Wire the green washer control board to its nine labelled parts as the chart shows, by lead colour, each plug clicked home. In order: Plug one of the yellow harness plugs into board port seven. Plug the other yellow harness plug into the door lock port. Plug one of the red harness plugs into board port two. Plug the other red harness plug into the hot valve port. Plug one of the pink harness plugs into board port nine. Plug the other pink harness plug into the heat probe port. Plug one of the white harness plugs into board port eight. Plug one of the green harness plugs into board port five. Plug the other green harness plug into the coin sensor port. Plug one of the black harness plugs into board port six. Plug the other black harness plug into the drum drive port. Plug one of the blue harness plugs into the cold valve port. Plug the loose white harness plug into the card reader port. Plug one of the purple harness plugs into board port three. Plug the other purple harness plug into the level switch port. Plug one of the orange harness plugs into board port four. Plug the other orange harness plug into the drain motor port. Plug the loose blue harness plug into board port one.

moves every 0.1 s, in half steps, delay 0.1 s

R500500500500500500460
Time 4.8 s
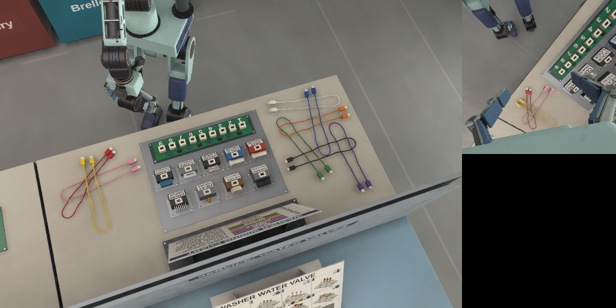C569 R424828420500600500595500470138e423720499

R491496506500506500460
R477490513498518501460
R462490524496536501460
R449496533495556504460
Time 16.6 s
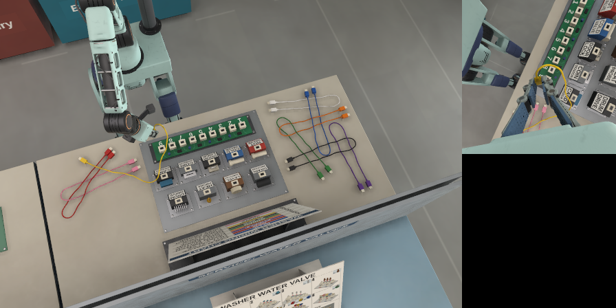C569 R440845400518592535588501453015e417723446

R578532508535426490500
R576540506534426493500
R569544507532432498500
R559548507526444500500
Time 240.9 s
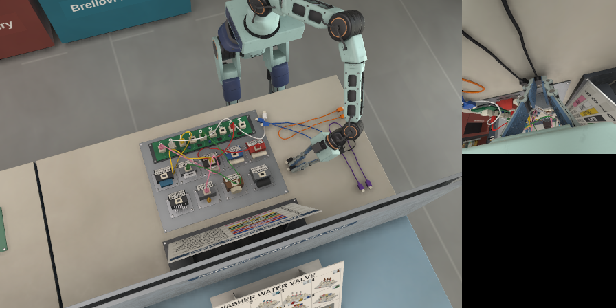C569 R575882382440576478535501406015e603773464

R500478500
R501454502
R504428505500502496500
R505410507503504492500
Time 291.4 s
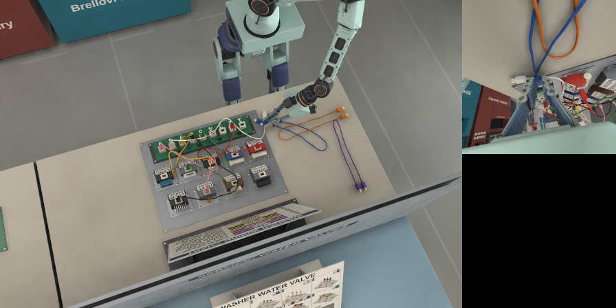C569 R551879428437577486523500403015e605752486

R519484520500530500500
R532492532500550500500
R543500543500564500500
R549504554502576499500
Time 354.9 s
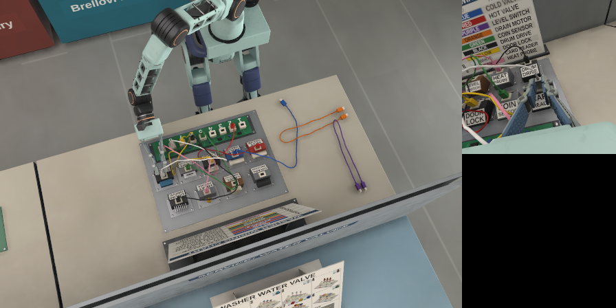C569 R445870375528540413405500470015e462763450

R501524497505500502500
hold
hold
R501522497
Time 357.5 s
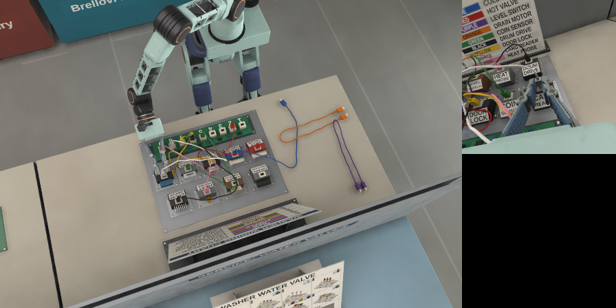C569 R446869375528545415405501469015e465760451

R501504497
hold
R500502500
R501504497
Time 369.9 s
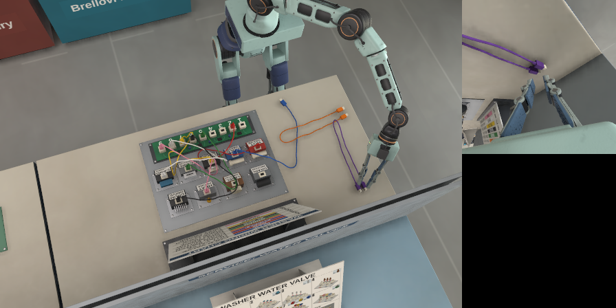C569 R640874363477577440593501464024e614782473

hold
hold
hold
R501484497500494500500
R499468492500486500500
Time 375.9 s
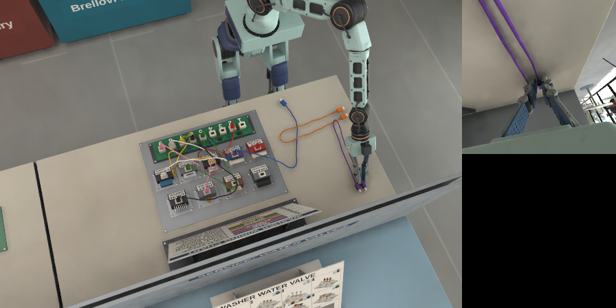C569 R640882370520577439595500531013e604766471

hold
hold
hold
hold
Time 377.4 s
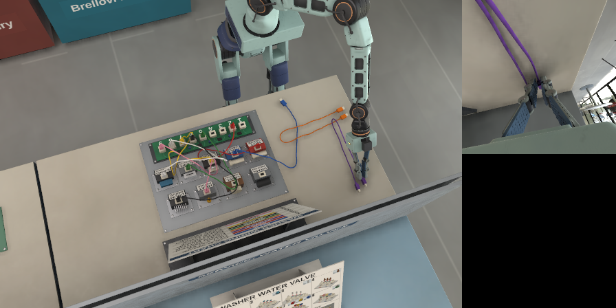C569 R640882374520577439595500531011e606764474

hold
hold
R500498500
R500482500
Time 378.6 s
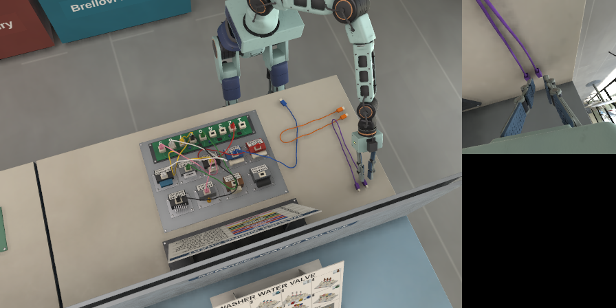C569 R642875370515576437597500524024e605763475

R501502497500492500500
R501506493500486500500
R501508491500484500500
R501508491500482500500
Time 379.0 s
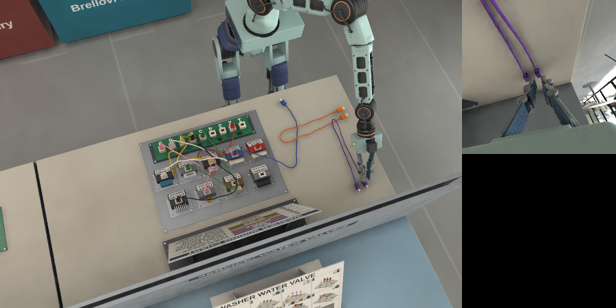C569 R642876370519576438596500529015e603763472

R501508493500484500500
R500508496
R502510499
R503512501
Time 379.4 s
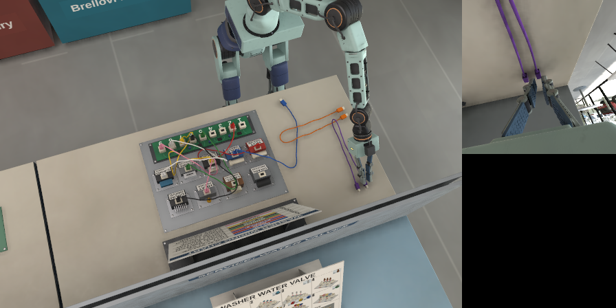C569 R642878368524576440592500538015e598763467

R500512500
R500510500
R500510500
R500510500
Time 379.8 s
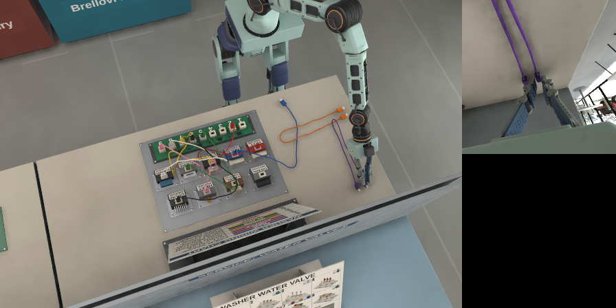C569 R642880368525576440592500538015e599764467

R500510500
R500508500
R500506500
R500504500
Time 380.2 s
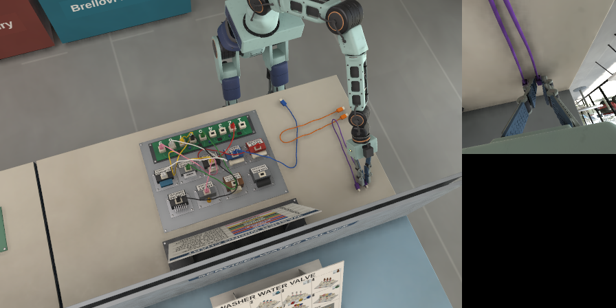C569 R642882368524577440592500538015e600766466

R500504500
R500504500
R500506500
R500500500
hold
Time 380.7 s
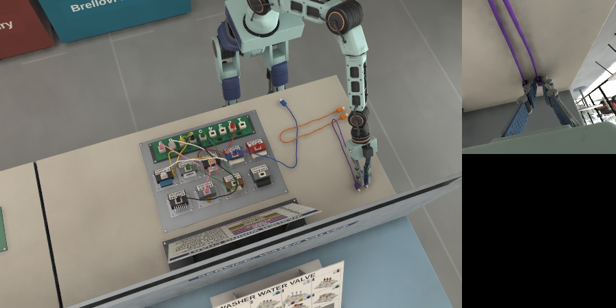C569 R642882368525576440592500538015e600766467

hold
hold
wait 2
R500500500500500500485
hold
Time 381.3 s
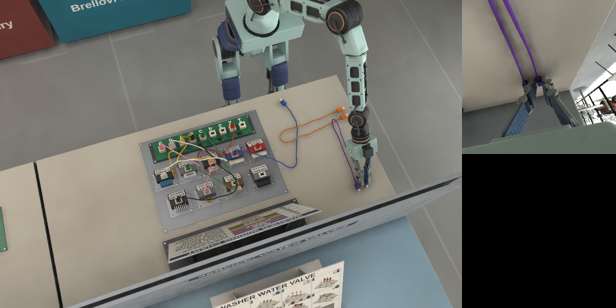C569 R642882368525576440592500538015e600766466

hold
hold
hold
R498486501
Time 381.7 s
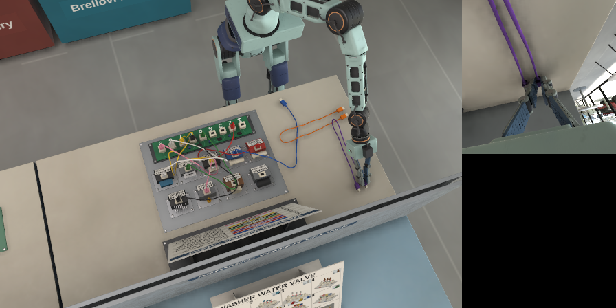C569 R642882368524576440592500538011e600766466

R494466502
R485440506504502500500
R470422512510506503500
R449410518517516504500
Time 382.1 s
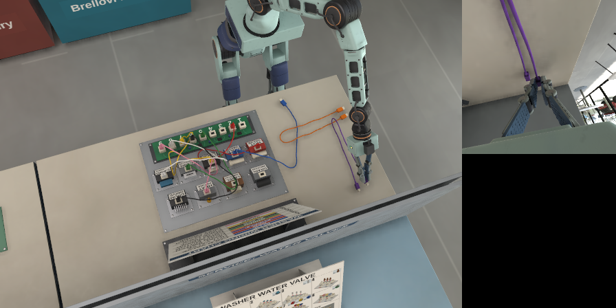C569 R640873369524577441593500537011e596760467

R427412527526526507500
R411420531533534508500
R400432535538538509500
R392446537541540505500
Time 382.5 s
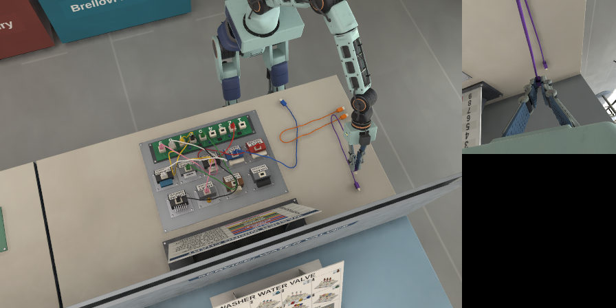C569 R623855375509588454599499517011e581745470

R386456539542540503500
R384466538542540498500
R382472538542542496500
R380480539540540493500
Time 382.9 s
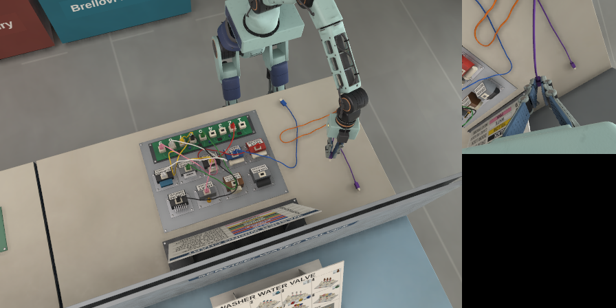C569 R599846383499598481599499487011e569740469

R376484539541540490500
R376488539540542486500
R377494538539542484500
R377500538536540481500
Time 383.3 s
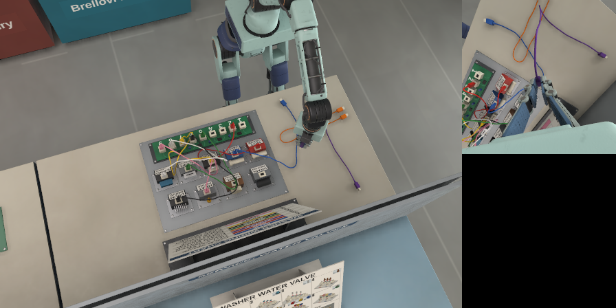C569 R572843391505599509590499457011e556739465

R376504539533540480500
R376510541532538477500
R378514540529538476500
R380518539528538474500
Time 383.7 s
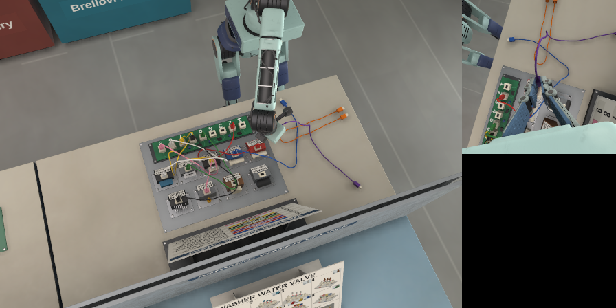C569 R545844400527592528574499432011e539742460

R383522540526538473500
R383530540522538470500
R385538541520538468500
R397544539516536470500
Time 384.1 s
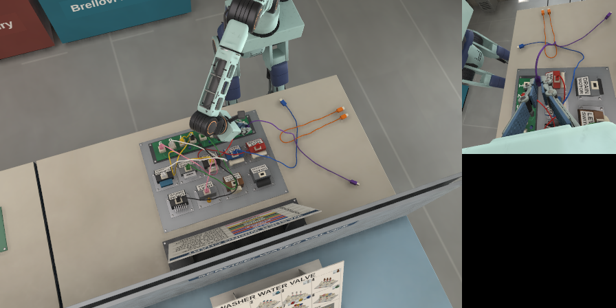C569 R520850408554578532551500414011e519752456

R412548533511532474500
R434548524508522482500
R455548518504512490500
R476540510
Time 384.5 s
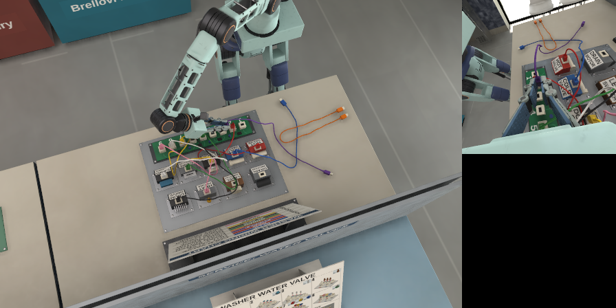C569 R502860415573564525532500405011e499767456

R489530504
R494518502501500502500
R498508501
hold
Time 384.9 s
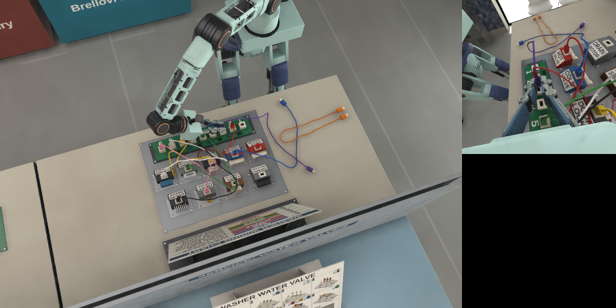C569 R500866416573563525532500405011e495772455

hold
R501500502
R499504503
R498508505
R496510506
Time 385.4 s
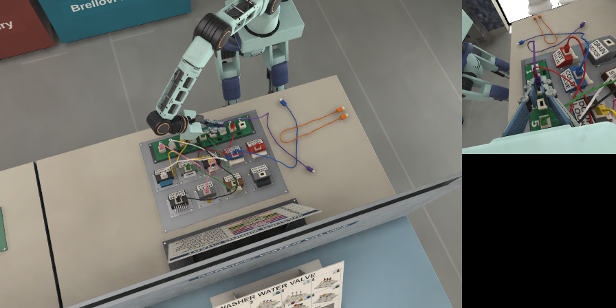C569 R500866416573564525532500405011e495772455

R496510506
R498510505501500502500
R498508505
R498508505499500503500
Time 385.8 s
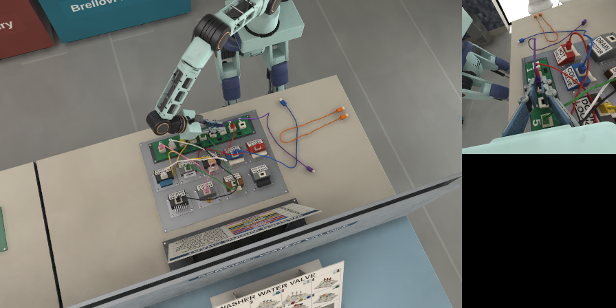C569 R499868417573564525532501405011e495773455

R498510505
R499510503
R501510502
R505506502
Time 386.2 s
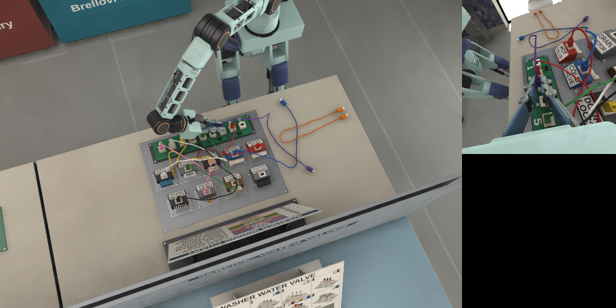C569 R499870418572565525532501405011e495773455

R510502503
R512498502
R510500504
R510500504
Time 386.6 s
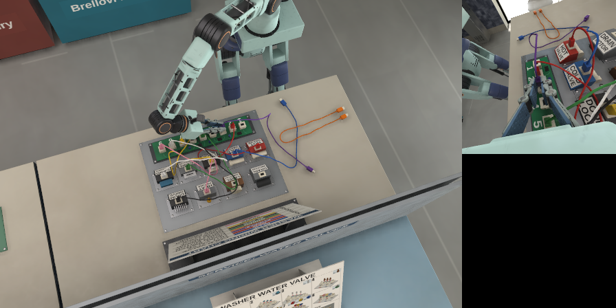C569 R500871419572565524532501405011e495772455

R508500503
hold
R497498499
R492498497
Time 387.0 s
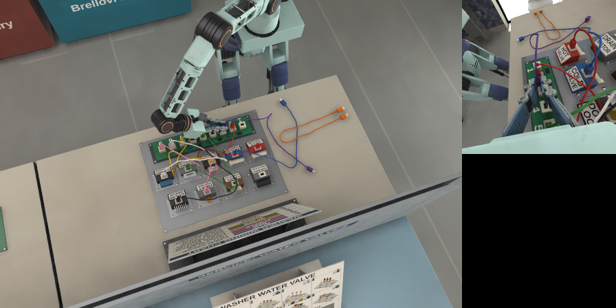C569 R502871420572565524532501405011e496771455

R490500496
R490500497
R495502498
R498506501
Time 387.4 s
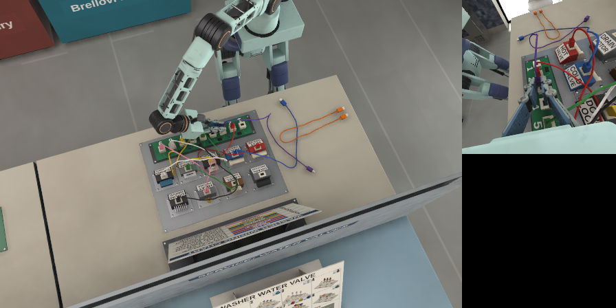C569 R500871419572565525532501405011e495772455

hold
R498504501
R497502499
R499502498
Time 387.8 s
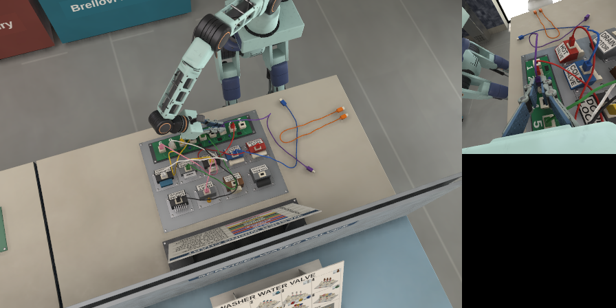C569 R500872419572565525532501405011e495773455

R501502497
R504502499
R503502501
R503502503
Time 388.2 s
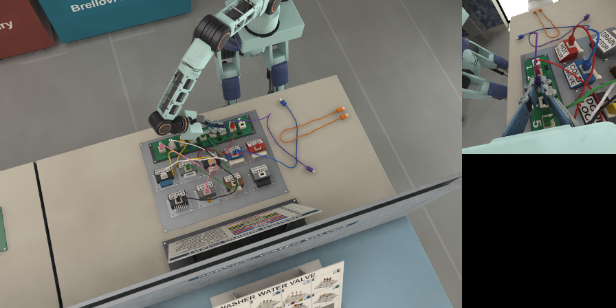C569 R500872419572565525532501405011e495774455

R498504501
R497506499
R497508499
R497512499
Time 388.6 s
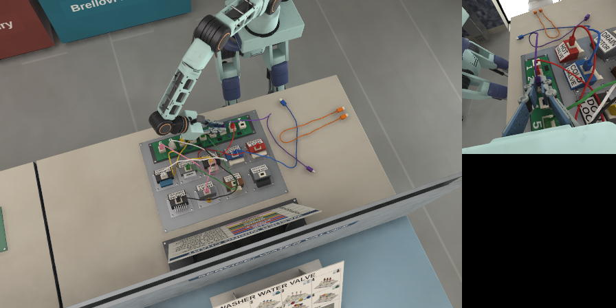C569 R500872419573564525532501405011e495774455

R497514499
R497518499
R497520499
R497522499
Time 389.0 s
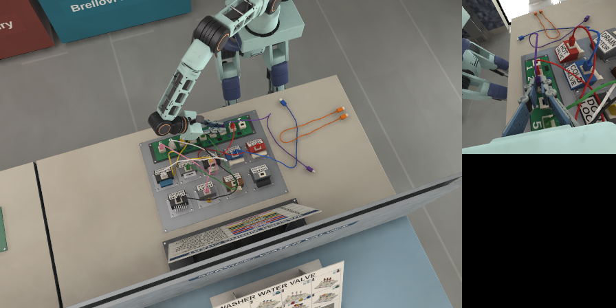C569 R500872419573563525532500405011e494775454

R499502498500500500500
R499502498501500502500
hold
hold
